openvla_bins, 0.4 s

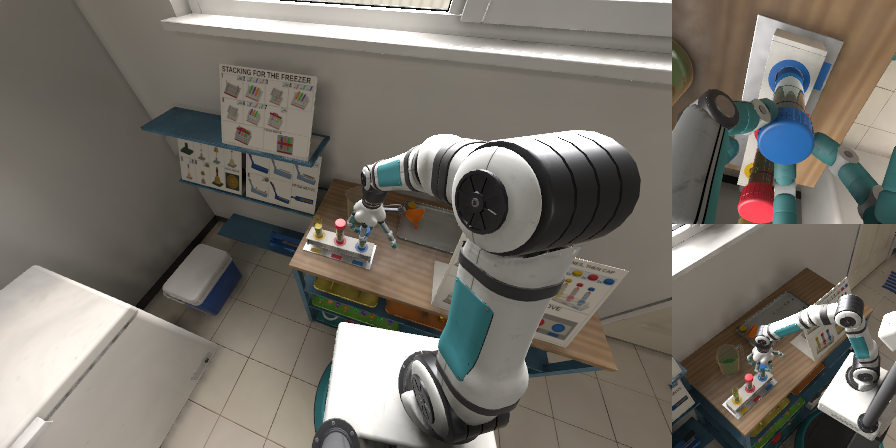R 106 21 799, -1 57 82, -83 44 -33, 35, tips 0 -21 147, 109 -35 132, 15 23 145, -16 24 146, -43 -14 147. Base. Camera 819, 0 -61 -79

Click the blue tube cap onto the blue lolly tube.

128 128 128 128 128 128 93 128 101 133 110 134 139 138 144 132 118 143 131 123 126 128 128 128 128
